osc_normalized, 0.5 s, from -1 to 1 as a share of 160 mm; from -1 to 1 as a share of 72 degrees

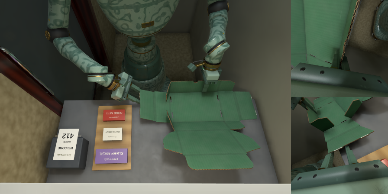R 418 -122 887, 35 66 -66, 86 -50 -4, 37. L 458 173 873, 31 -9 -95, -91 27 -32, 4. Base. Camera 761 -179 1597, -42 10 -90, 28 96 -2

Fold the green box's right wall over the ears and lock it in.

[0.440, 0.025, 0.209, 0.142, 0.082, 0.010, -0.62, 0.000, -0.001, 0.002, 0.000, 0.000, 0.000, 0.90, 0.000, 0.000, 0.000]
